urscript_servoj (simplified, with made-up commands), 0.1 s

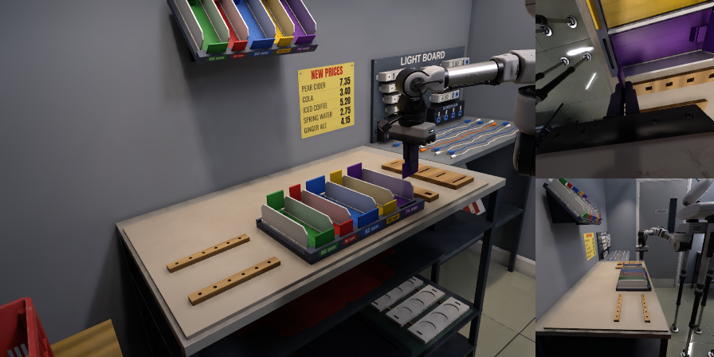R joints 77 106 -78 135 -73 90 -32, 569 -54 140, 1 -8 -100, 100 2 1, 4. Torso joints 633. Base. Camera -8 740 484, 81 -47 -36, -53 -84 -9
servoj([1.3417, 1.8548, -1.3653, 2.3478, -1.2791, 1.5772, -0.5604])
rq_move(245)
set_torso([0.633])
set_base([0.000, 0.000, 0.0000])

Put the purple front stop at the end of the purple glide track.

servoj([1.2903, 1.8550, -1.4127, 2.4292, -1.3138, 1.5324, -0.4394])
rq_move(254)
set_base([0.000, 0.000, -0.0001])
